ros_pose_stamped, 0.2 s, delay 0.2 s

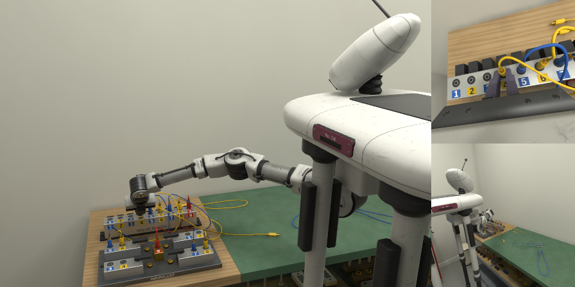R 789 546 91, 66 0 -75, 1 -100 1, 13. Base. Camera -588 590 774, 93 -24 -29, -26 -96 -2
pose: {position: {x: 0.7886, y: 0.5461, z: 0.0915}, orientation: {x: 0.936, y: 0.005, z: 0.353, w: 0.002}}
gripper: {position: 0.0126}
base: {forward: 0.0000, left: 0.0000, turn_left: 0.000}

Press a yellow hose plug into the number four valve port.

pose: {position: {x: 0.7890, y: 0.5450, z: 0.0924}, orientation: {x: 0.936, y: 0.005, z: 0.353, w: 0.002}}
gripper: {position: 0.0256}
